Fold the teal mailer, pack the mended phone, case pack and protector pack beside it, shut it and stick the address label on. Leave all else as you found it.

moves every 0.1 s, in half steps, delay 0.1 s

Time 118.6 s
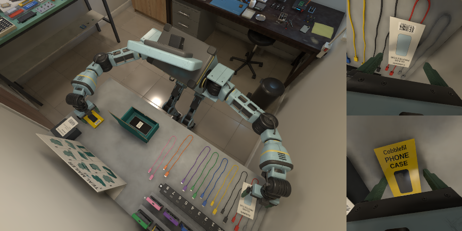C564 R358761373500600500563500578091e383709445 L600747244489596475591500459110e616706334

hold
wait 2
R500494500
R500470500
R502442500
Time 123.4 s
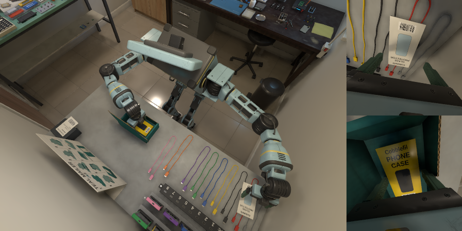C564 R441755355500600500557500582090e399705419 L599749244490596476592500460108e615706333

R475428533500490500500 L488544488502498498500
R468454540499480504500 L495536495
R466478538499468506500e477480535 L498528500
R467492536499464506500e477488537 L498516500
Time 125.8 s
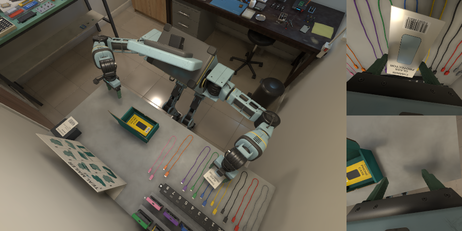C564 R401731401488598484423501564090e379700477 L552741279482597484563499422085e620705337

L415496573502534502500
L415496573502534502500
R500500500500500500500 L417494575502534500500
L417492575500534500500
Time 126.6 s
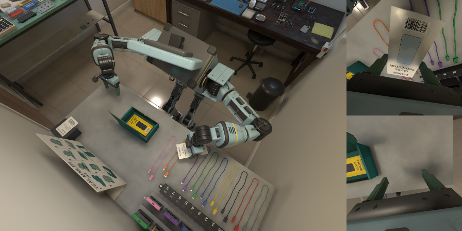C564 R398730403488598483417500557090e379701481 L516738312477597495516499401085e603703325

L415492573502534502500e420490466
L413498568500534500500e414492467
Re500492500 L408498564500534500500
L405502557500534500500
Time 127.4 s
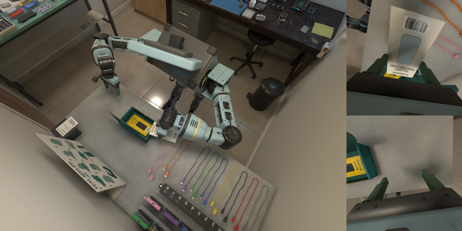C564 R398731403488598483418500557090e379700481 L477738339478597509465500406085e562700314

L402506549500532500500
L404506547500522500500
L407506543500510502500e407490529
L418504539e423488529
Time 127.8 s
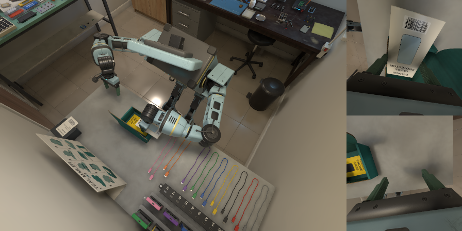C564 R398731403488598483418500557090e379700481 L455740350481597513445500417085e538701317

L433502531e433496529
L450504523
L465500515
L483500508
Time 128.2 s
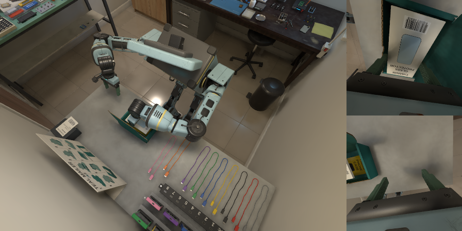C564 R398731403488598483418500557090e379700481 L440741357480597514444500417085e523699323

hold
hold
hold
L498534502500502500500
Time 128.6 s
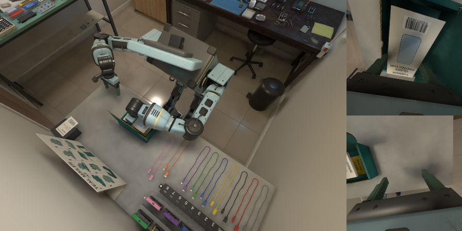C564 R398731403488598483418500557090e379700481 L438741358480597513444500417085e521699324

L493568503
L496570501
L498548500
L500524500
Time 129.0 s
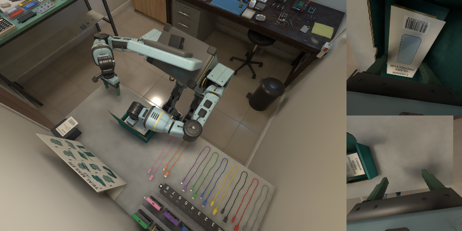C564 R398731403488598483418500557090e379700481 L437751359480597514443500418085e520705324

L502508500500500500509
hold
hold
hold
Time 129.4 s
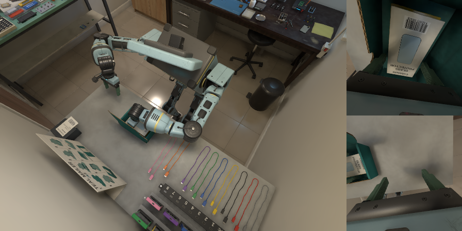C564 R398731403488598483418500557090e379700481 L437754359480597514443500418094e521707324

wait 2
R499458496500498500495 L504454503
R494416489501498496500 L512412504
R489400478501494490500 L532412505507500509500
R485408465500488484500e506456458 L550438503513500520500
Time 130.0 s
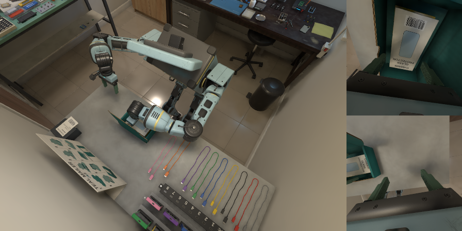C564 R398722402490598483417501556085e379697478 L438745359480597514443500418094e521702324

R485414451501486480500e511446453 L563460499518500527500
R486422439501488480500e516440446 L569472496522500529463
R497442425499488480500e518454430 L568476488522500529500
R507460412499488480500e522466416 L564470479522500529500
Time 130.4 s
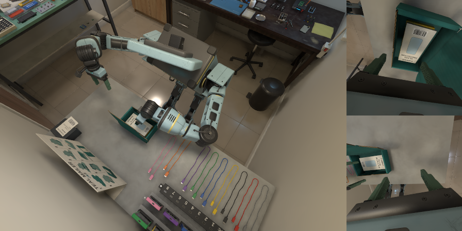C564 R394703392506598483413513548085e381686468 L451735359463589525444500417086e541705316

R514484403499488480500 L559468468522500529500
R520498400499488482500 L552464461522500529500e611528500
R524506400499488482500 L551462457522500529500
R530508405499488480500 L549460454522500529500
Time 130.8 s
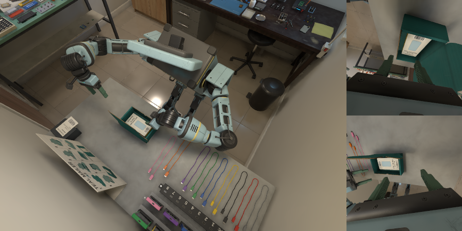C564 R397698372522596484412527540085e387681448 L464727353444573538444501417057e566712314

R539512423500490484500 L546460450522500529500
R545516442500494488500 L540460447520500529500
R542514460 L531460442520500531500
R534512475 L517460436522500531500
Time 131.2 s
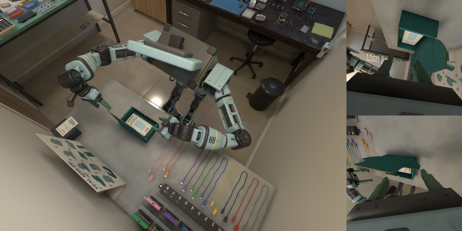C564 R405700355536593487414538533085e395682431 L474718342430552549444501417057e585717317

R518508488 L502464430522500529500
R505504497 L490466428522500529500
L482468429522500531500
L477470432520500529500
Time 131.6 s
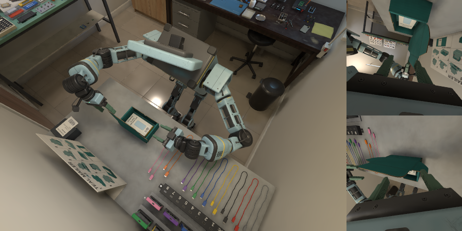C564 R410702351536592486414539533085e396683428 L475710327420526555444502417057e587724319

R500498500500498500500 L469478451517500525500
L461486476513500520500
R500500500 L473494492508500511500e476512499
L490498499503498505500
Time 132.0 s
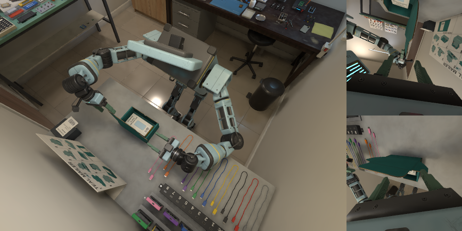C564 R410702351536592487414539532085e396683428 L469705316418503557443502418057e578731319

hold
L502500500500500500500
hold
hold
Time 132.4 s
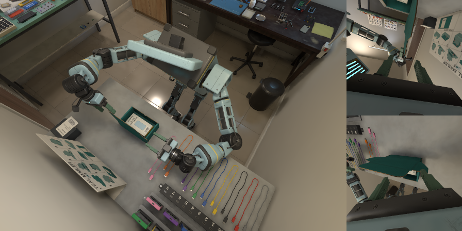C564 R410702351536592487414539532085e396683428 L468705316417500556444503417057e577731319

L471500520
L442500538
L429500544
L429500542
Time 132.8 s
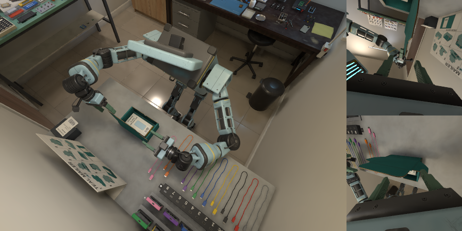C564 R410702351536592487414539532085e396683428 L462704320418500557443503418057e573732318

L431500543
L436500539498498500460
L460500525500498500460
L487500508500500500460
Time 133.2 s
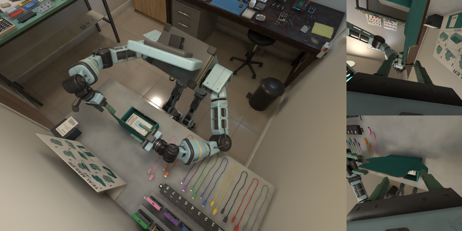C564 R410702351536592487414539532085e396683428 L447704329417501556444502417050e562732317

L502502498500500500464
L502500498
hold
hold
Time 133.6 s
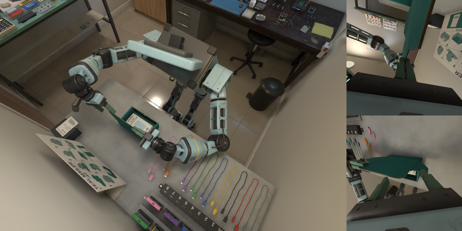C564 R410702351536592487414539532085e396683428 L445705330417500556444502417003e560732317

hold
L500500500493498505500
L505504509469498522500
L510508516440500540500e509522507
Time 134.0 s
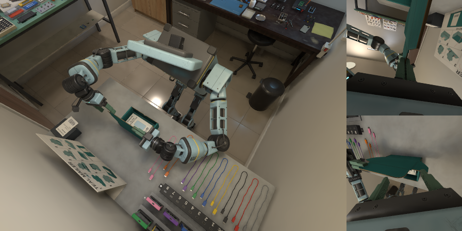C564 R410702351536592487414539532085e396683428 L445705330417500556444496417002e560733317

L512514518426500548500e506532511
L510518516424500550500e504536513
L508522515424500552500e502538514
R498506498 L508526513424502552500
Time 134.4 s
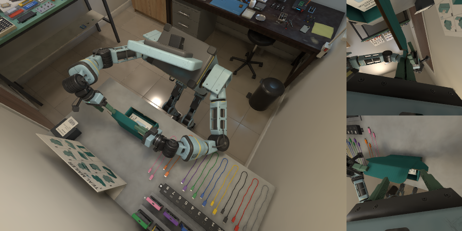C564 R410702351536592487414539532085e396683428 L448706334417500556456438435002e561738319

R495538491 L506528511424502552500
R490570486 L503530507431502547500
R492574489 L500528502455502530500
R502490500 L500502500500500500528
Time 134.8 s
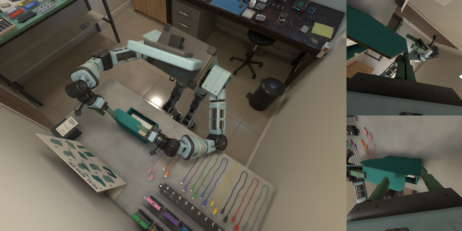C564 R409712350536592487414539532085e395688428 L449710336417500556480407470002e561745322

R504460503 L500502500
hold
hold
R500502498
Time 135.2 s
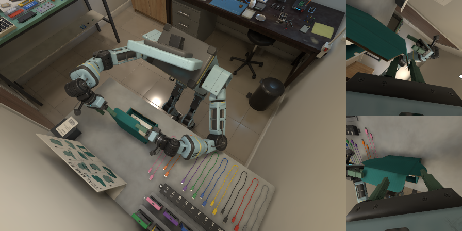C564 R409708350536592486414539532085e395687428 L449710336417500555480406471030e561745322

L500500498
Le505492497
hold
Le511486494
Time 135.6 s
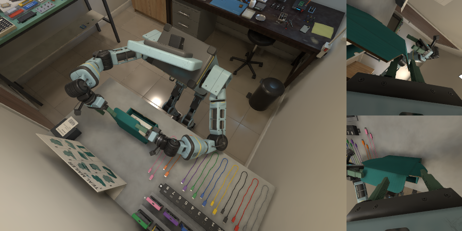C564 R409708350536592487414539532085e395687428 L449709336417500556480407470030e562745322

hold
hold
hold
hold
L500500500500500500470
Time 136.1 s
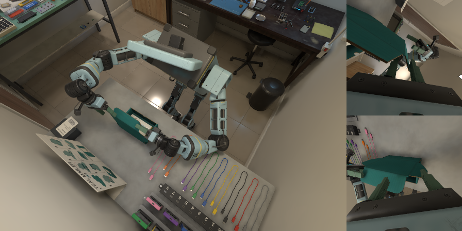C564 R409708350536592487414539532085e395687428 L449710336417500556480407470030e563743321

hold
hold
hold
R500502500
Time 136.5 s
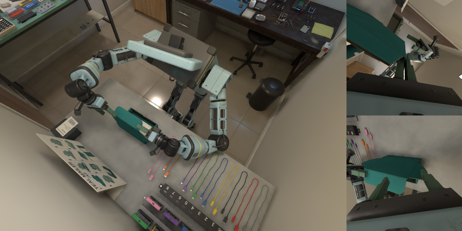C564 R409708350536592487414539532085e395687428 L449710336417500556480407470003e563743321

R497512493
R492526487500498500500 L500500500498500502500
R494538489 L498508500489500508500
R497544495 L498516500478500515500
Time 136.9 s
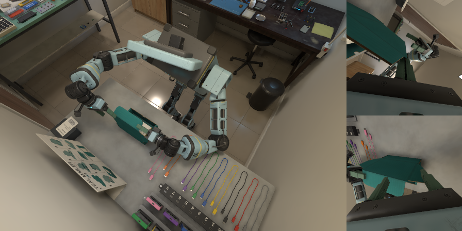C564 R408711349536592487413539532085e395688427 L449710336417500556480407470002e563743321

R498538500 L498514500480498513500
R500524502 L498508500491498507528
R500512500 L498506500
hold
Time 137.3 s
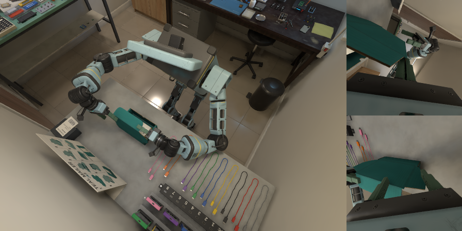C564 R408719348536592487413539531085e394693428 L449712336417500555488402482003e562745322

hold
hold
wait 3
R503500496
hold
